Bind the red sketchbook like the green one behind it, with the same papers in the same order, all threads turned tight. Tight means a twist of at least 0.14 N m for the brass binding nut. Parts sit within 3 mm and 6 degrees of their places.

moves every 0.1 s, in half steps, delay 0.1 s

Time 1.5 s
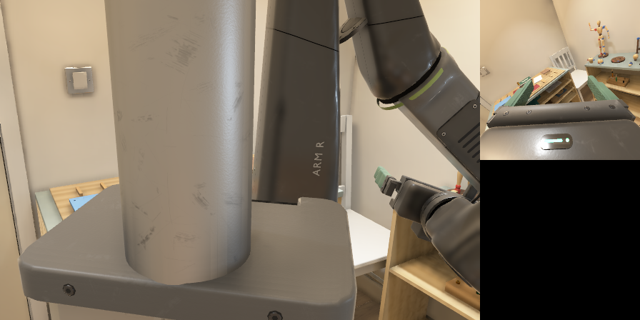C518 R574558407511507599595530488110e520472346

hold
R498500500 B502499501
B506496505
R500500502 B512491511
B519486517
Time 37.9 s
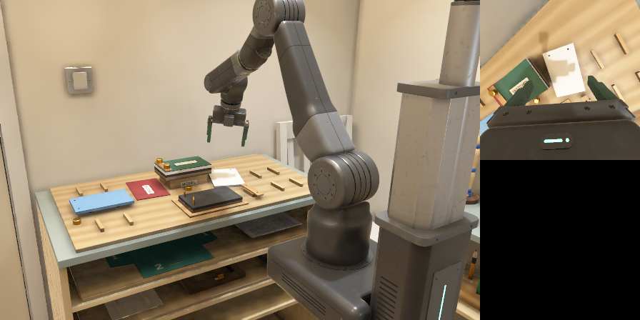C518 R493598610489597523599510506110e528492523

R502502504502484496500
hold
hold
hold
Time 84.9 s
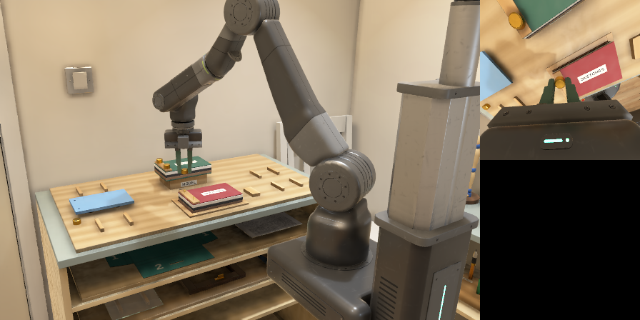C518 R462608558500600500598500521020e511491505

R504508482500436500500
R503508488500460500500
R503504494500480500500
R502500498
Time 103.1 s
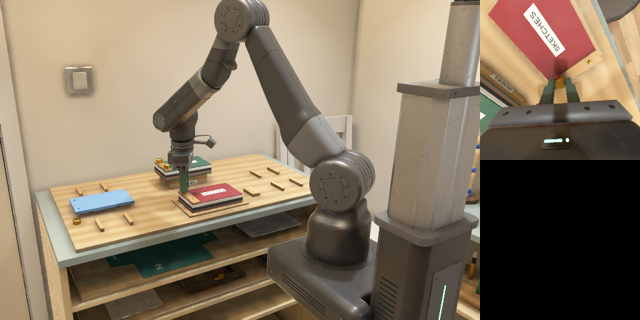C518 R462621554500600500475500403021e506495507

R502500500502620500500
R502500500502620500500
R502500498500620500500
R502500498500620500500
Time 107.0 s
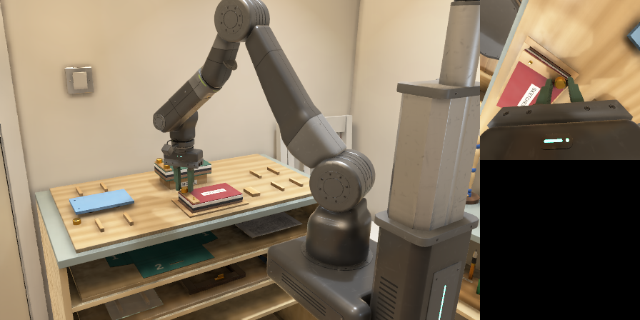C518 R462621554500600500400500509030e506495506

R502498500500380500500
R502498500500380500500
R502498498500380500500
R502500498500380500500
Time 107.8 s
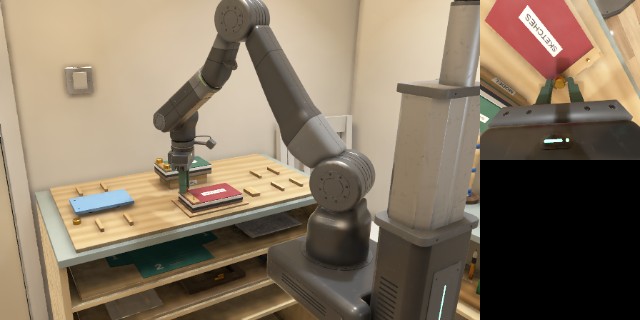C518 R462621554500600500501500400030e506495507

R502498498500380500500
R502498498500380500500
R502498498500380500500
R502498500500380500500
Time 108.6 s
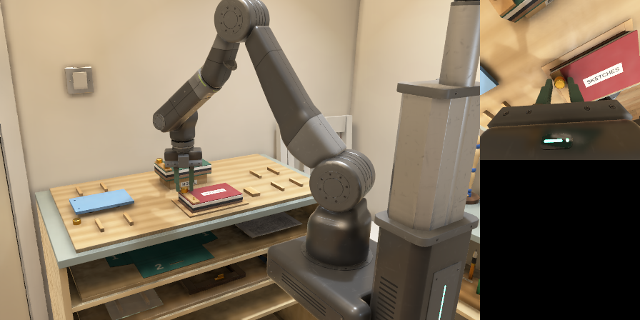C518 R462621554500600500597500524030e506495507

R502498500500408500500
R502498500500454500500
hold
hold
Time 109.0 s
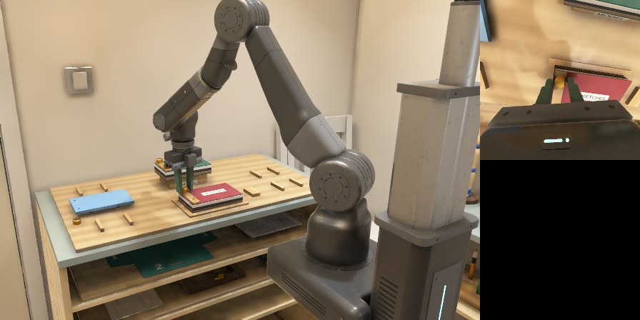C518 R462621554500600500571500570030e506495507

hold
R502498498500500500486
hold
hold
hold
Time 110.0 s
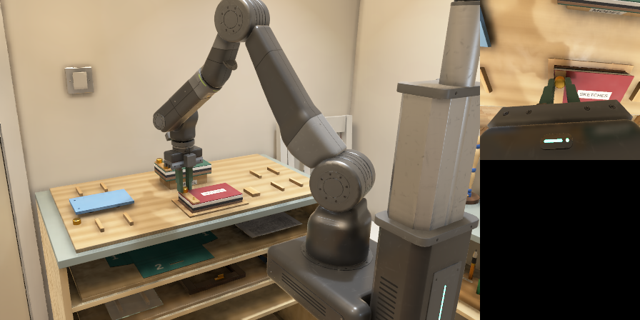C518 R462621554500600500587500550021e506495507

R502500500502618500500
R502500500502620500500
R502500500500620500500
R502500500500620500500
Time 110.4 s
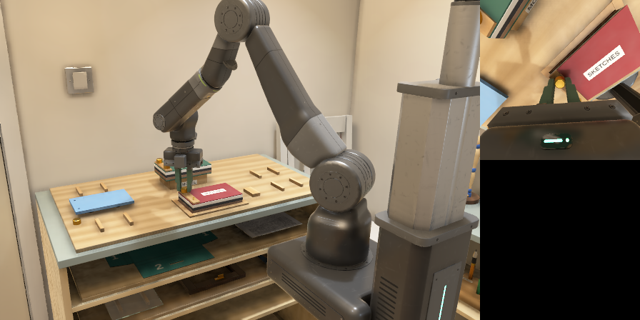C518 R462621554500600500593500464021e506495507

R502500500500620500500
R504500500500620500500
R504500498500620500500
R504500498500620500500
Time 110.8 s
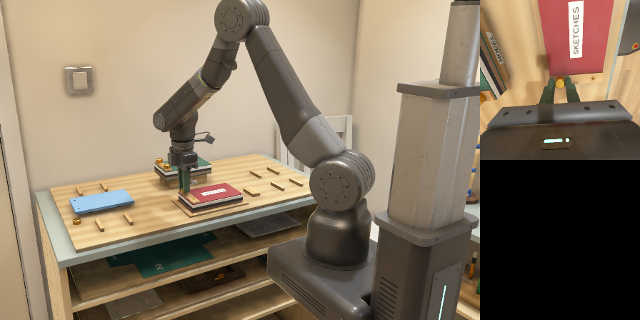C518 R462621554500600500530500405021e506495507

R504500498500620500500
R504500498500620500500
R504500498500620500500
R504500498500620500500
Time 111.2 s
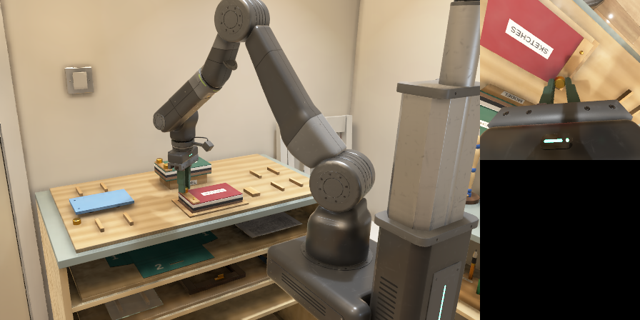C518 R462621554499600500444500417021e506495507

R504500498500620500500
R502500496500620500500
R502500496500620500500
R502500496498620500500
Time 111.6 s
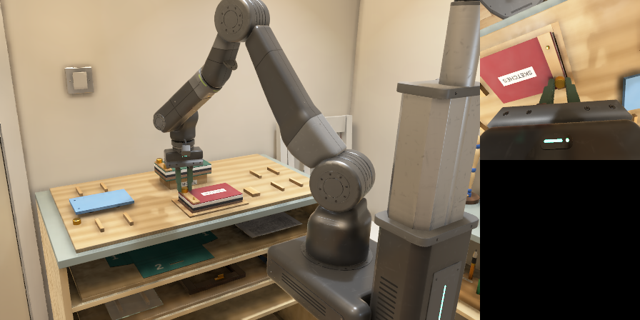C518 R462621554500600501402500481021e506495507

R502500498498620500500
R502500498500620500500
R502500498500620500500
R502500498500620500500
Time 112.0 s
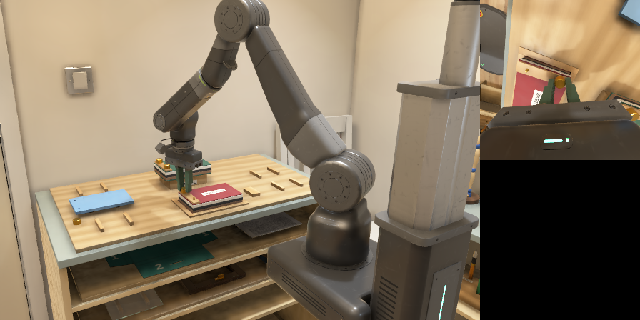C518 R463621554500600500431500573021e506495507

R502500498500620500500
R500500500500620500500
R500500500500620500500
R500500500502592500500
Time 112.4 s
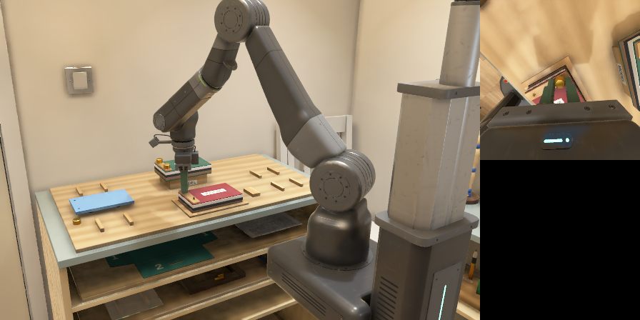C518 R463621554500600500514500599021e506495507

R502500500502546500500
hold
hold
R502500500500498500510
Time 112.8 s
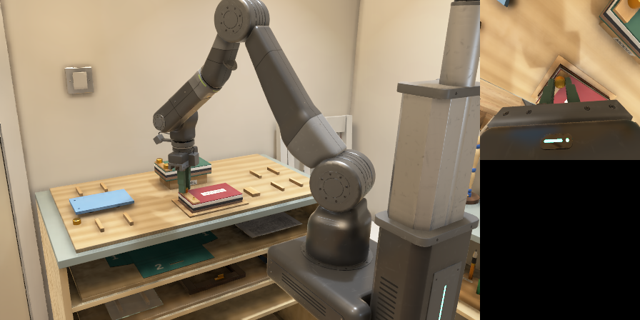C518 R462621554500600500534500594021e506495507

R502500500500498500509
hold
hold
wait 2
R502498498500492502500
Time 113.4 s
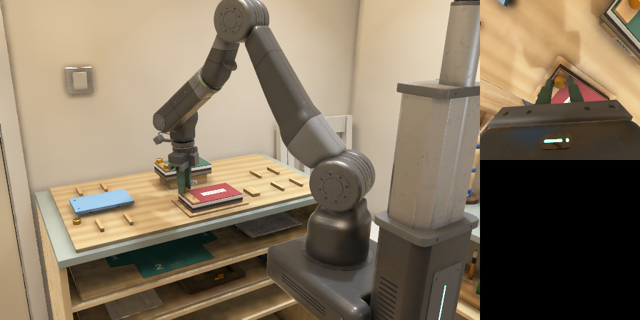C518 R462621554500600500534500594030e506495507

R502496498500454502500
R502496500500414500500
R502498500500396500500
R500500498500392500500
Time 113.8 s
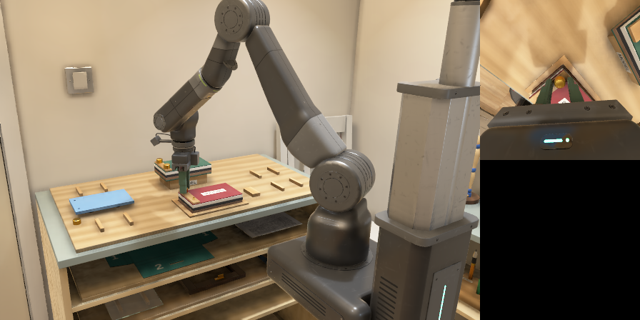C518 R463621554500600500491500600030e506495507

R502498498500390500500
R502498500500390500500
R502498500500392500500
R502498500500392500500
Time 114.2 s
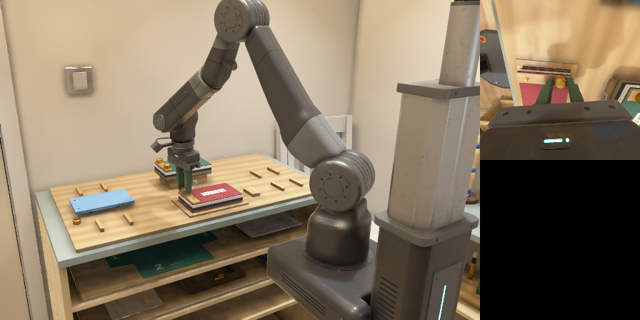C518 R462621554500600500421500562030e506495507

R502498498500390500500
R502498498500390500500
R502498498500392500500
R502500500500392500500
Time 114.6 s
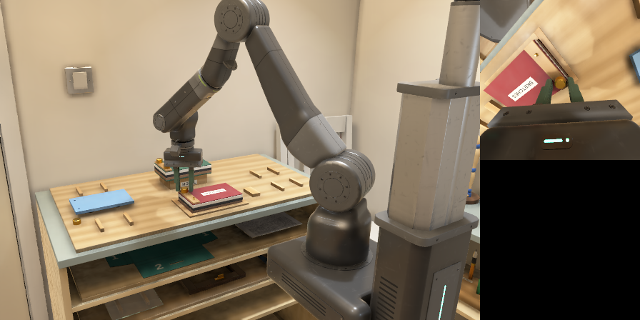C518 R462621554500600500401500485030e506495506

R502500500498390500500
R502498500498390500500
R502498498500392500500
R502498498500392500500
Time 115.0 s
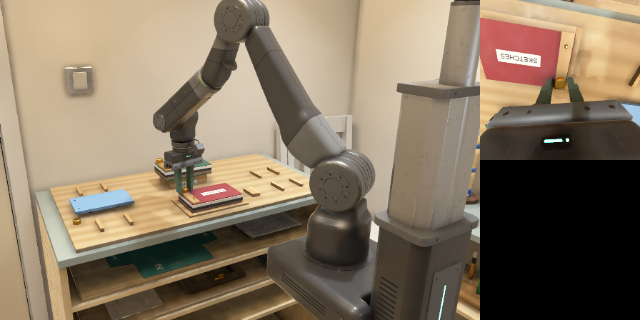C518 R462621554500600500435500424030e506495507

R502498498500390500500
R502498500500390500500
R502498500500392502500
R500498500500398502500
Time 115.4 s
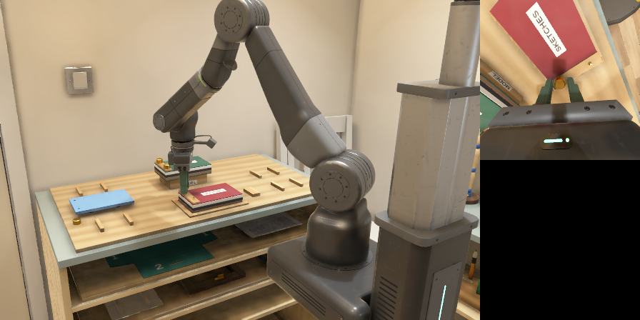C518 R463621554500600500511500401030e506495507

R502498498500436500500
hold
R502500500500496500500
hold
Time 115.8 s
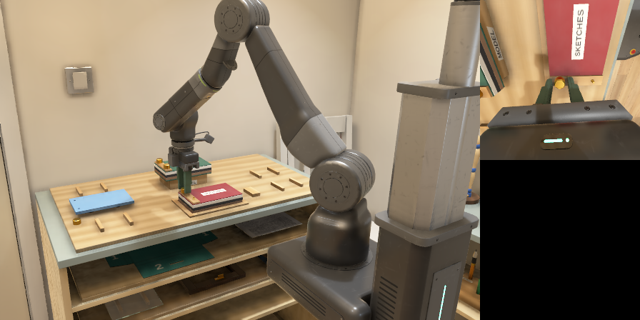C518 R462621554500600500556500417030e506495507

hold
R502498498500502500470
hold
hold
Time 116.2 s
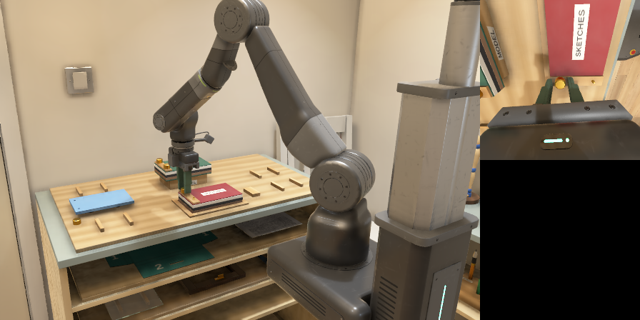C518 R462621554500600500556500417030e506495507

hold
hold
hold
R502498500500506500500
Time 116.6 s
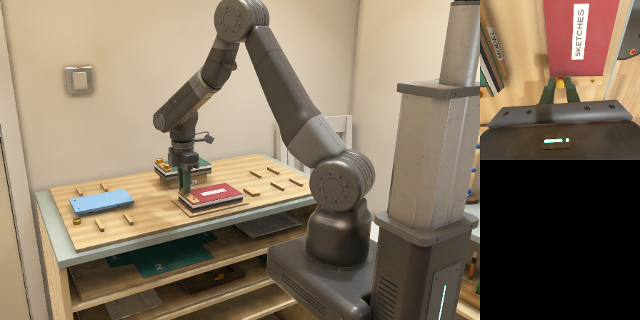C518 R462621554500600500556500417021e506495507

R502498500500544500500
R502498500502586500500
R502498500502606500500
R502498498500608500500
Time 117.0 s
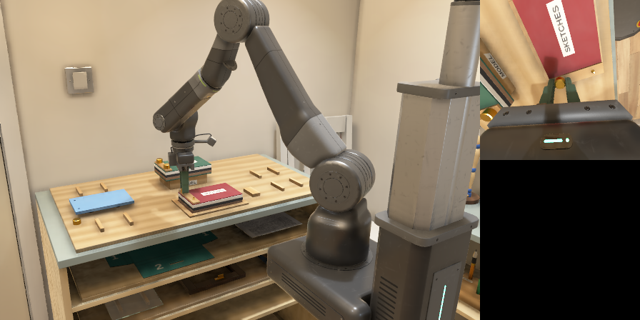C518 R462621554500600500517500401021e506495507

R502498498500608500500
R502498500500610500500
R502498500500610500500
R502498500502610500500
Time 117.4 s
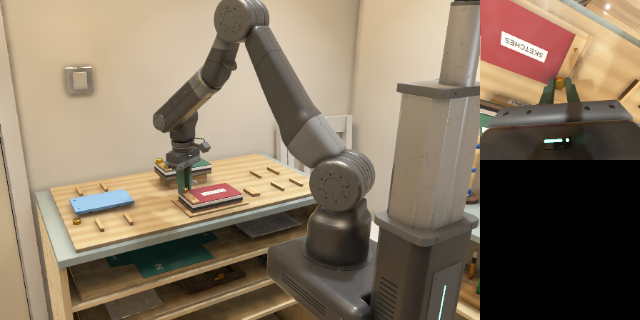C518 R462621554500600500440500420021e506495507

R502498498502610500500
R502498498500610500500
R502498498500610500500
R502498500500610500500
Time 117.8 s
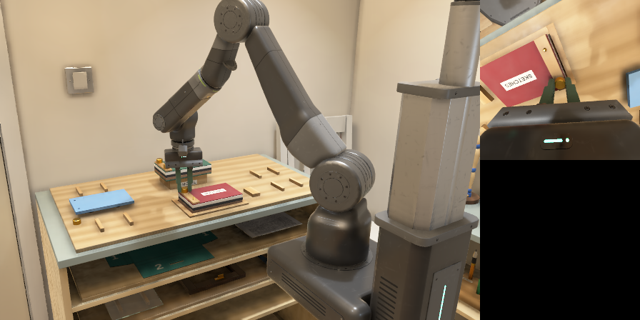C518 R462621554500600500400500499020e506495507

R502498500500610500500
R502498498502610500500
R502498498502610500500
R504500498500610500500
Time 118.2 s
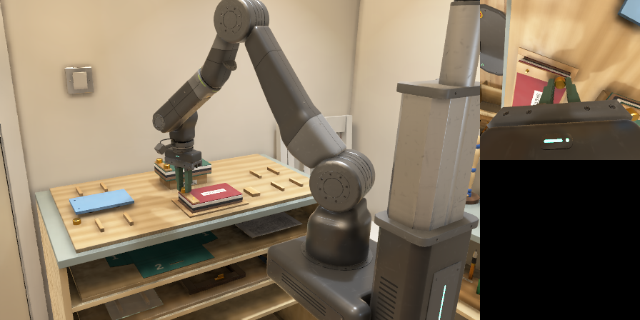C518 R462621554500600500430500572021e505495507

R504500500500610500500
R504498498500610500500
R502498498500612500500
R502498498500604500500
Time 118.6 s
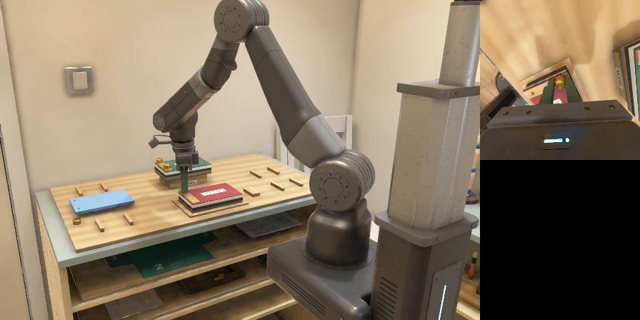C518 R462621554500600500495500600021e506495507

R502498498500566500500
hold
hold
hold
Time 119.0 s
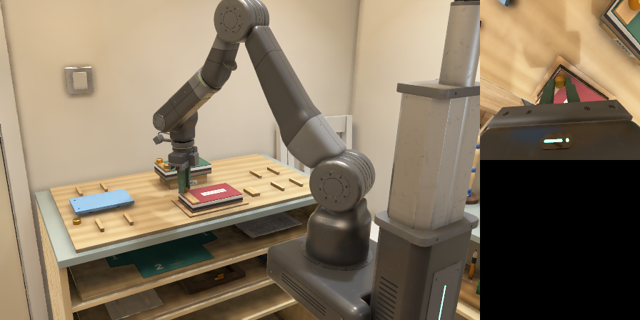C518 R462621554500600500533500594021e506495507

R502498498500502500517
hold
hold
hold
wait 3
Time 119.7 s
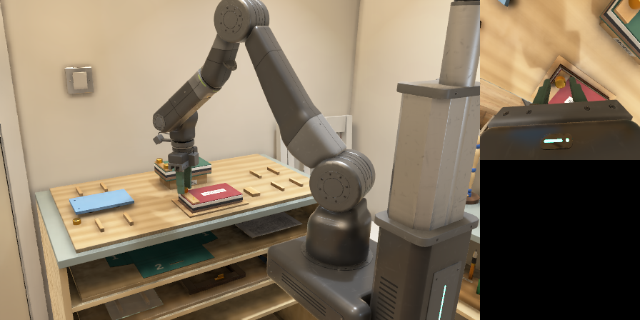C518 R462621554500600500534500594038e506495507

hold
R502492500
R502482500
R502468500
R500460498500496502500
R487468491502482504500
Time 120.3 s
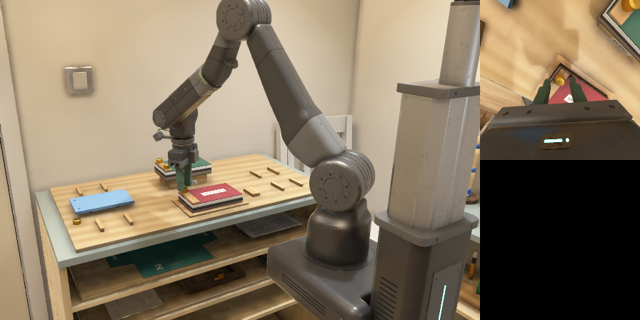C518 R462618554500600500534500594038e507494506

R471480483503464506500
R450486473507440511500
R435488468513422515500
R429490463519414516500
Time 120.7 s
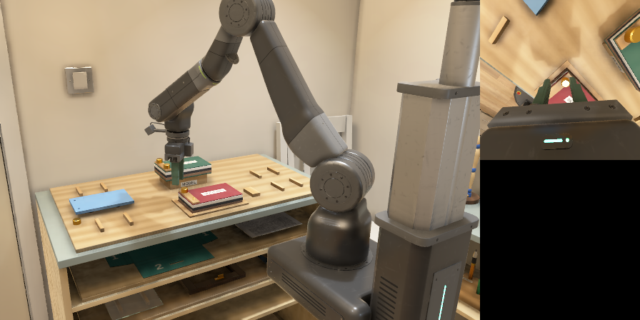C518 R456613550495600502508498600038e508492502

R429492461523412516500
R427496461527412516500
R427498463529414515500
R427500463531414511500
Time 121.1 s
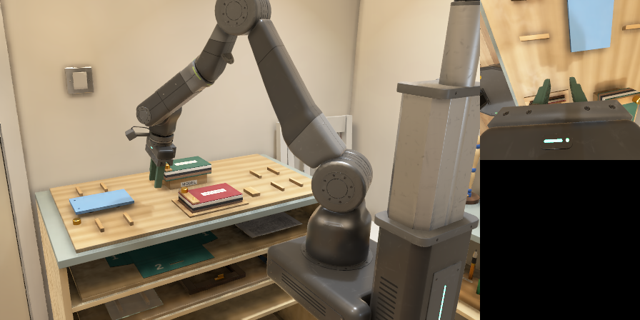C518 R440611542479597510447480582038e506491495

R425500461533414507500
R425502461536412503500
R423502461534412499500
R421502461535412495500
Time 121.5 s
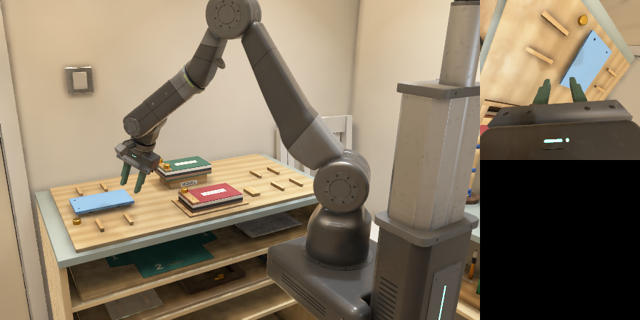C518 R421612533464592516409462517038e498495489

R421504459533412493500
R423506459533412491500
R423508461533412491500
R431510464531420493500
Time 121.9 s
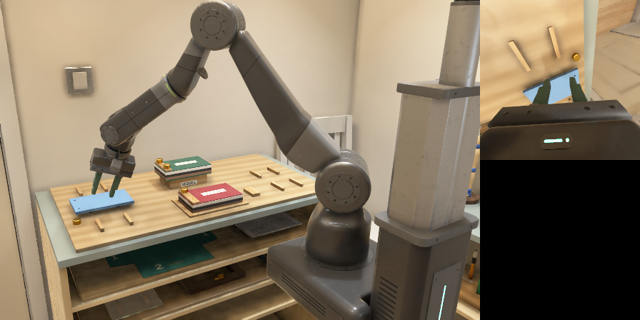C518 R406613525460591514415469457038e492499486

R440512470527432494500
R460512478520452496500
R475510486514470499500
R491506493508484501500
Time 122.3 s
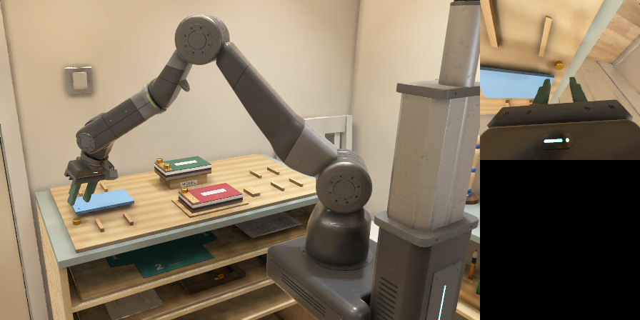C518 R392617518458590512448487415038e484507483

R498500498
hold
hold
hold
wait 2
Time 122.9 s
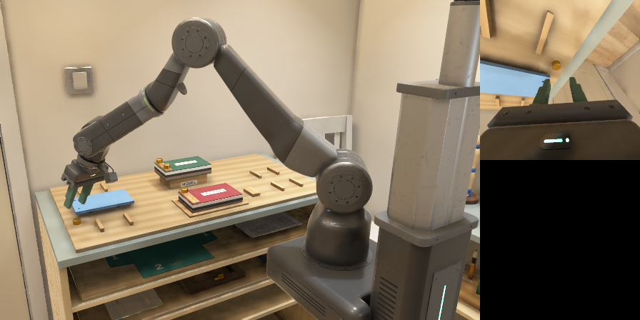C518 R391617518457590512452489413038e483507483

R502502498498500496503
R502506498497500490500
R502514500494500481500
R502518502492500475500
R502520500493502471500
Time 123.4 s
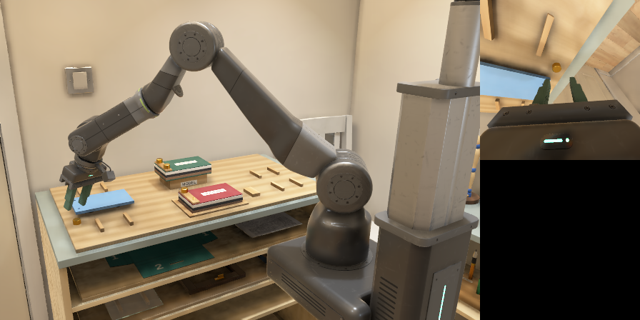C518 R391619517465593510452491413041e481510484

R502522500491500469500
R502522500491500469500
R504520500493500471500
R504514500494500477500
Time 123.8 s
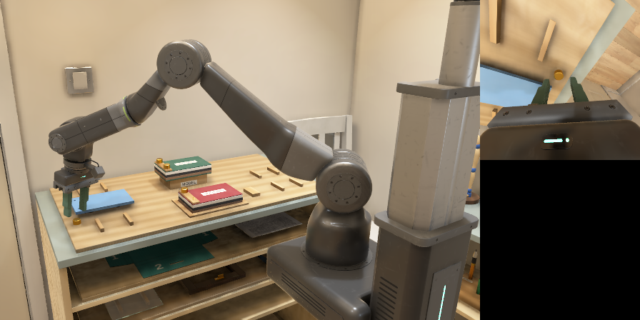C518 R391625518489599503450497414041e472523486

R502512500495500484500
R502516500497500492500
R502520498
R504516500
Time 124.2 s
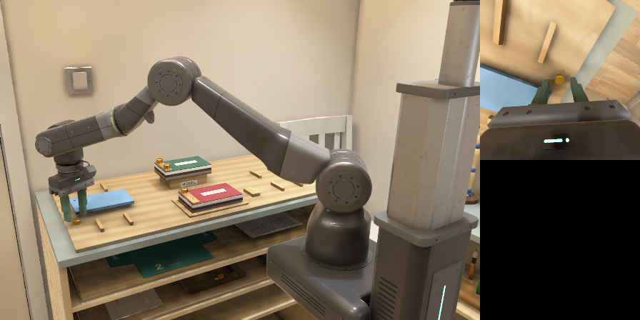C518 R391629518500600500450500414041e468529487

R502510500500500500500
R502504500
hold
R502498498
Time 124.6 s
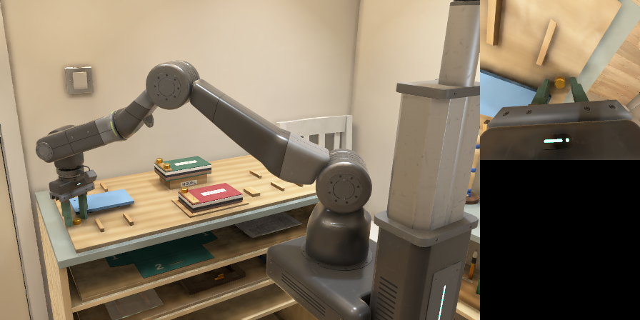C518 R391631518500600500450500414041e468530488

hold
R502498498500500500460
hold
hold
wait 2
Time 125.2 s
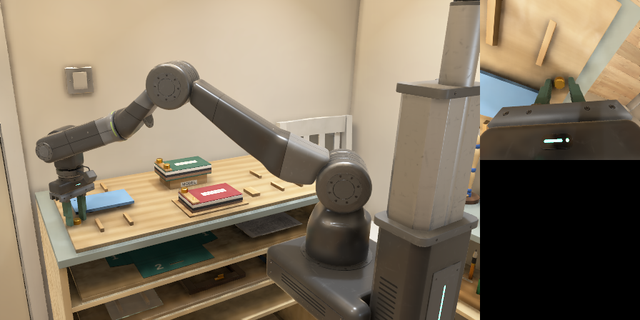C518 R391631518500600500450500414021e468530487

hold
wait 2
R512478503500492500500
R522454504500482500500
R532426507500470502500
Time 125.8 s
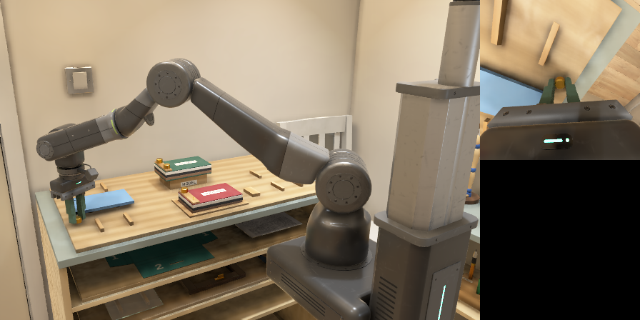C518 R393627518500600500455500411021e470526488

R543412510500458500500
R561414514500438500500
R579430517500420498500
R592456522500408498500
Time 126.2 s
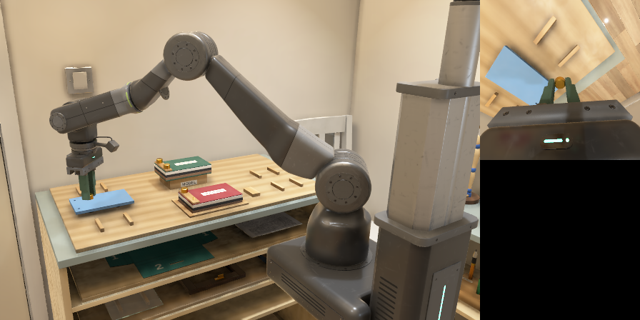C518 R405610521500600500498500400021e482510488

R598480525500400500500
R600494525500398500500
R602496525500396500500
R602496523500396498500
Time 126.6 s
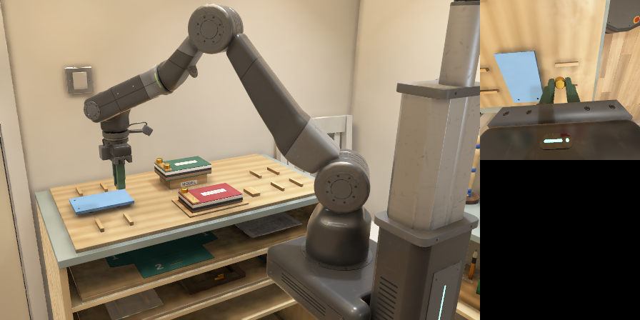C518 R426607527499600500568500426021e495498490

R600496523502396498500
R600498525500396500500
R600498525500396500500
R600498523500396500500
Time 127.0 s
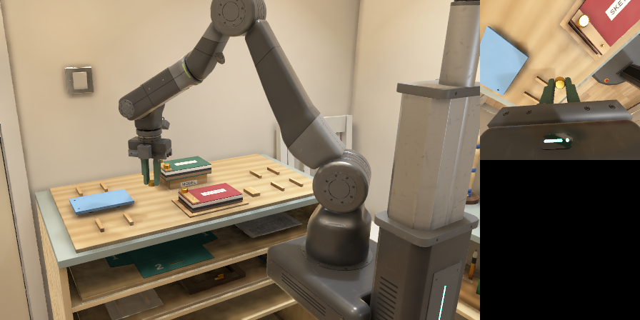C518 R448607533500600500600500495021e507490492

R598498523500398500500
R590504522500408500500
R577508519500422500500
R555510511500442498500
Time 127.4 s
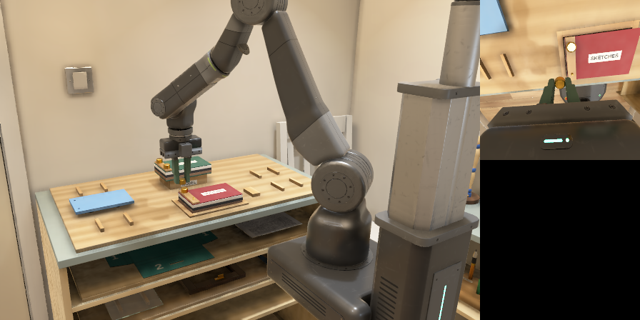C518 R467608538499600499581501559021e516485494

R535510507502464498500
R518508504502482500500
R506502501
hold
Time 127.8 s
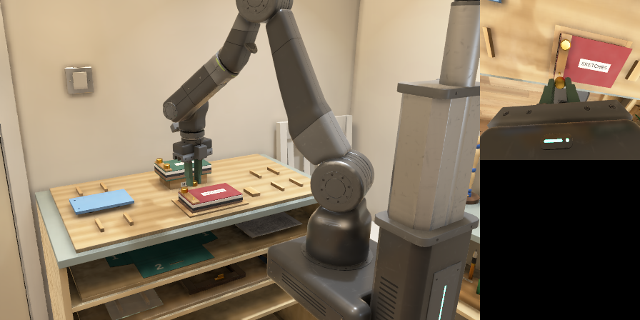C518 R471610539500600500569500572021e518484495

hold
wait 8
R500512500500496500500
R500524500500492500500
R500532500
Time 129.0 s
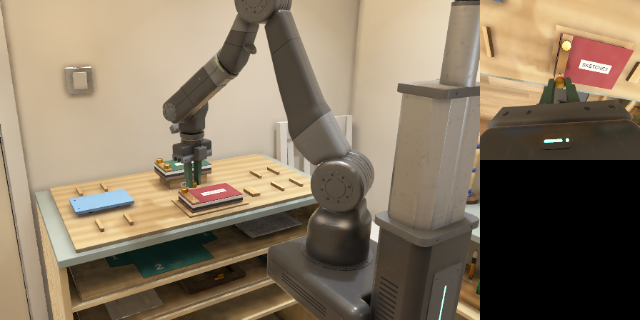C518 R471613539500600500567500574021e516486496

R500530500
R502524500
R502514500
R504510498
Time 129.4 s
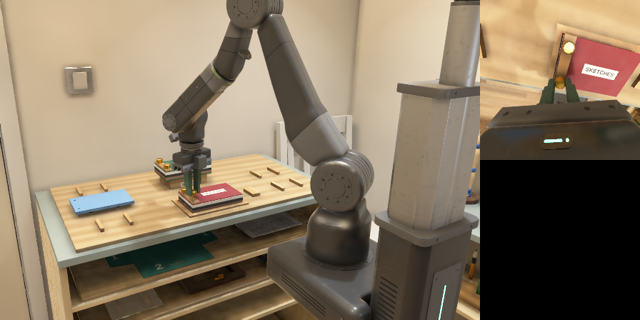C518 R471618539500600500567500574021e512488498

R502510498
R502510498
R502508500
hold
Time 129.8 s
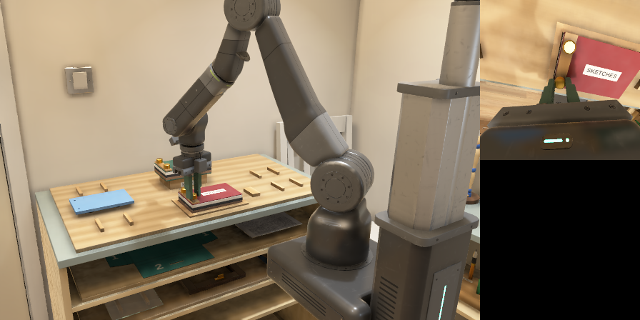C518 R471620539500600500567500574021e511489498

hold
R502500500500548500500
R502502500500598500500
R502502500500618500500
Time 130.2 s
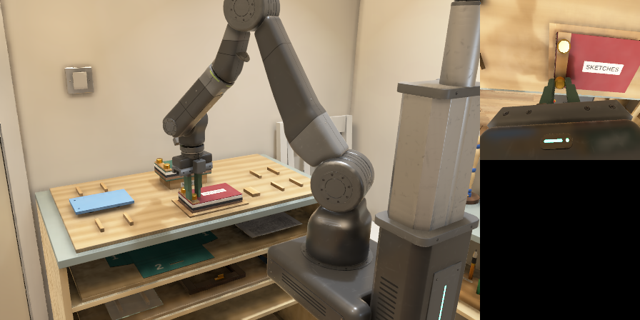C518 R471621539500600500588500547021e511489499

R502502500500620500500
R502502500500622500500
R502502500500622500500
R502502500500620500500
